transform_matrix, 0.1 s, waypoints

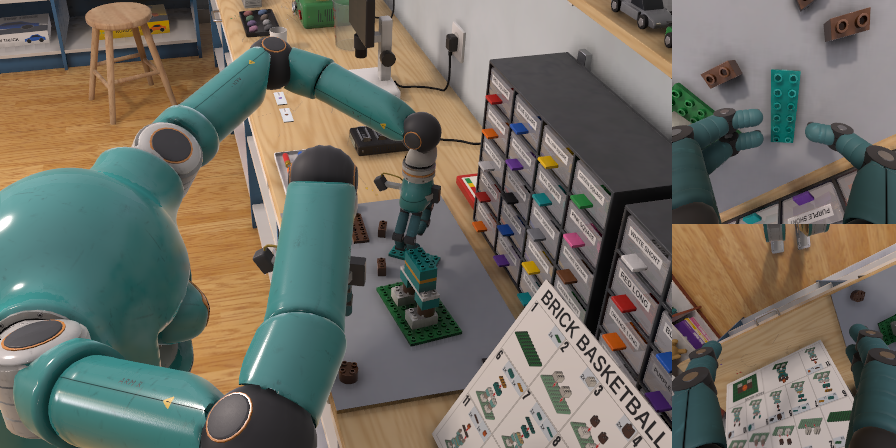R 366 -102 278, 0 1 -100, 9 100 1, 126, tips 0 -75 146, 12 74 147, -12 74 147. L 480 440 47, 1 0 -100, 35 94 0, 38, tips 0 28 129, 12 -27 130, -12 -27 130. Base. Camera 446 -827 955, -8 82 -57, 100 9 -1
right matrix: -0.996 0.092 0.001 0.366 0.092 0.996 0.008 -0.102 0.000 0.008 -1.000 0.278; gripper: 0.126; thumb: 0.000 -0.075 0.146; index: 0.012 0.074 0.147; middle: -0.012 0.074 0.147
left matrix: -0.936 0.352 0.007 0.480 0.352 0.936 -0.002 0.440 -0.007 0.001 -1.000 0.047; gripper: 0.038; thumb: 0.000 0.028 0.129; index: 0.012 -0.027 0.130; middle: -0.012 -0.027 0.130
base: 0.000 0.000 0.000

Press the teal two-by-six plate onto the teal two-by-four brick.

right matrix: -0.996 0.092 0.001 0.367 0.092 0.996 0.008 -0.102 0.000 0.008 -1.000 0.277
left matrix: -0.935 0.356 0.008 0.480 0.356 0.935 -0.001 0.440 -0.008 0.001 -1.000 0.019; gripper: 0.037; thumb: 0.000 0.027 0.128
